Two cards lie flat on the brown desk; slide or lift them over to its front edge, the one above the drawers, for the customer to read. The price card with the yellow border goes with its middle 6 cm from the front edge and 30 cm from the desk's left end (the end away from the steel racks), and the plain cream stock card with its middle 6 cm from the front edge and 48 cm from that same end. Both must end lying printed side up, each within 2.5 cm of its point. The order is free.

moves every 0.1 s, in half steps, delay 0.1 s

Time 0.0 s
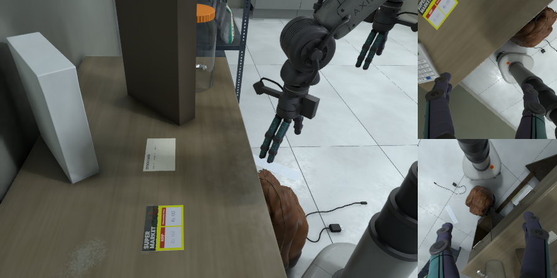C538 R594562412500600500433500426083t500450596i508549597m492549597e642501433 L540579358500600500568500574083t500550596i508451597m492451597e581499360

hold
L497500503
L488506517505506506500
L473516540511514514500
L458524565519520520500
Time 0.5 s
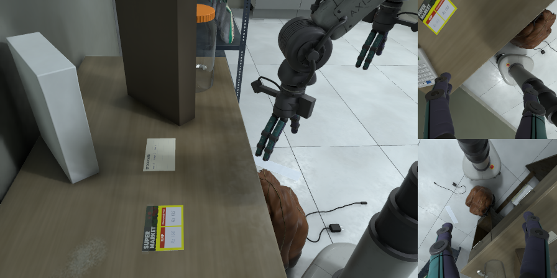C538 R594563412500600500433500426083t500450596i508549597m492549597e642501433 L538580361497600502570500571083t500550596i508451597m492451597e580500360

L445530592527524529500e463522497
L438528615533524537500e456528499
L436518629537520543500e452534494
L437504633542510546500e450540487
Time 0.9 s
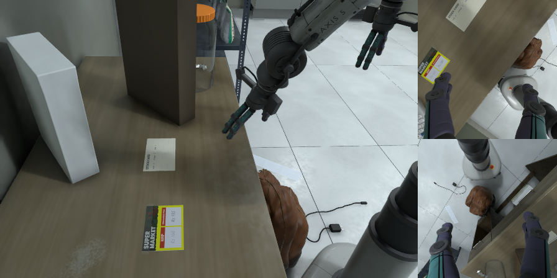C538 R594562412500600500433500426083t500450596i508549597m492549597e642501433 L525586383477594525581504559083t500550596i508451597m492451597e572504359

L437490625542496546500
L436474602539482545500e452550479
L436464573534470539500e456552474
L438462538525458528500e460552473
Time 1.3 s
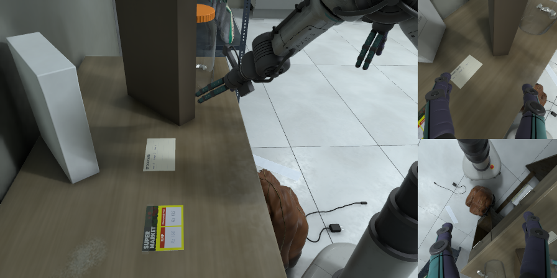C538 R594563412500600500433500426083t500450596i508549597m492549597e642501433 L511583408446570547574512566083t500550596i508451597m492451597e562514357

L444464506517452520500e466548473
L454472480510450509500e475544474
L464482466504454501500e480538475
L476490461500462494500e485532479
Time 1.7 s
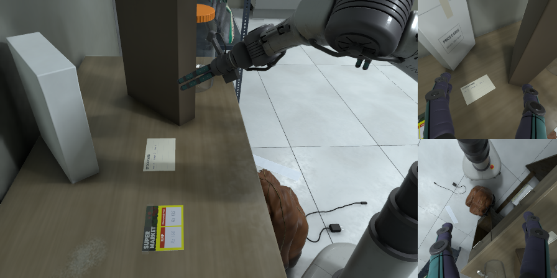C538 R594563412500600500433500426083t500450596i508549597m492549597e642501433 L499576408424558531545511589083t500550596i508451597m492451597e554524351

L485494466498470493500e490524484
L490498476497480495500e495516490
L495498488499490498500
hold
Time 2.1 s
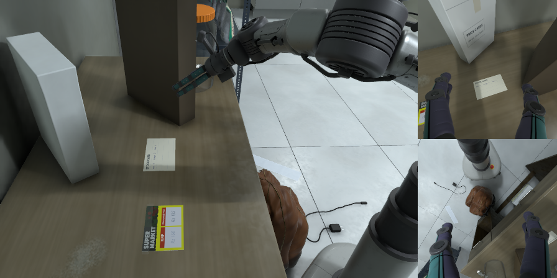C538 R594563412500600500433500426083t500450596i508549597m492549597e642501433 L496575401422561515527511596083t500550596i508451597m492451597e552530348

L502498501
hold
hold
R500502500 L500504500
R500512500e500514500 L500514500e500514500
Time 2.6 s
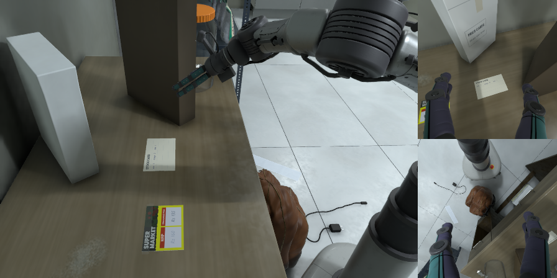C538 R594563412500600500433500426083t500450596i508549597m492549597e642501433 L496575401422561514526511596083t500550596i508451597m492451597e552530348

R502528501e502528501 L500526500e501528498
R502540501e500538500 L500538500e501538498
R500548500e498542499 L502548501e499542502
R500548500e498544499 L502548501e500544500
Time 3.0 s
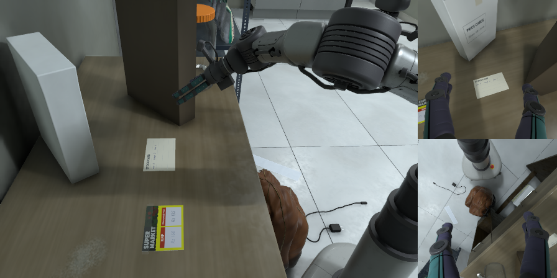C538 R594568412500600500433500426083t500450596i508549597m492549597e642506433 L496581401422561514526511596083t500550596i508451597m492451597e552535348

R500544500e498544499 L500544500e500544500
R501540498e500542500 L500542500e501542498
R501540498e500540500 L500540500e501540498
R500538500e500540500 L500538500e501538498
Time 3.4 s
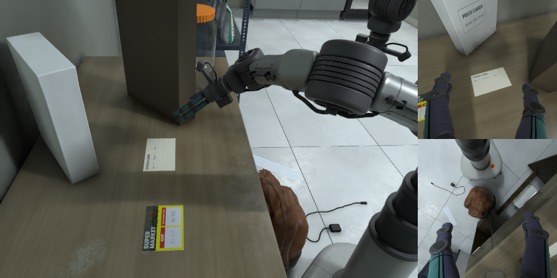C538 R594579412500600500433500426083t500450596i508549597m492549597e641516433 L496591401422561514526511596083t500550596i508451597m492451597e552545348

R500540500e500540500 L500538500e501540498
R502538501e500540500 L500538500e501540498
R502540501e500540500 L500540500e501540498
R500538500e500540500 L502538501e501538498
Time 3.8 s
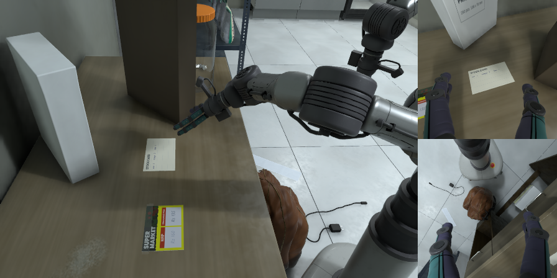C538 R594587412500600500432500426083t500450596i508549597m492549597e641525433 L496600401422561514526511596083t500550596i508451597m492451597e552554348

R500530500e502538501 L502530501e502536499
R500516500e504528501 L500516500e503524497
hold
hold
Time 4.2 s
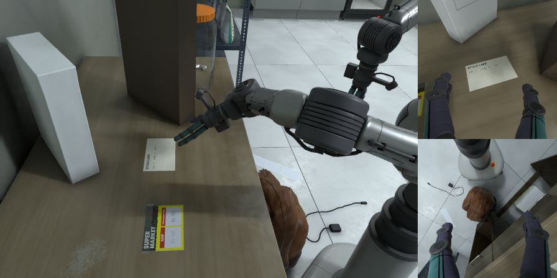C538 R594594412500600500433500426083t500450596i508549597m492549597e642532434 L496607401422561514526511596083t500550596i508451597m492451597e552561348

hold
hold
hold
R504500501 L480512504502494501500
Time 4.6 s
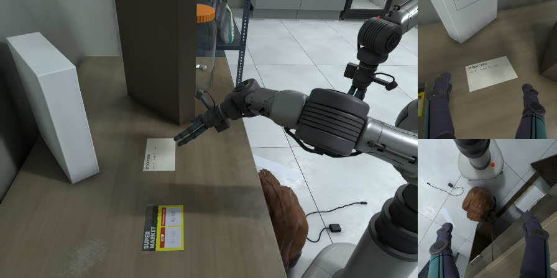C538 R594594412500600500433500426083t500450596i508549597m492549597e642532434 L496606401422561515526511596083t500550596i508451597m492451597e552561348

R507500504 L458524508503486503500
R507500506 L444534512503480505500
R507500504 L437540515503476505500
R507500504 L435546516505476506500
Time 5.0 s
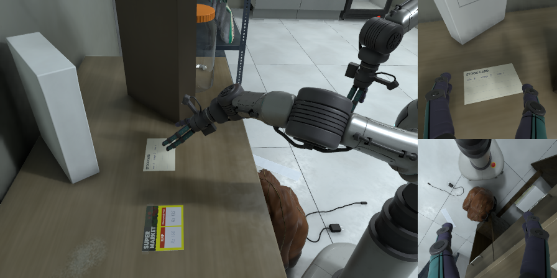C538 R595594413500600500433500426083t500450596i508549597m492549597e643532434 L486612403420559507515509598083t500550596i508451597m492451597e550565356

R505500504 L439548515505478506500
R505500504 L457542510503482505500
R507500504 L475536505503486505500
R507500504 L489528501
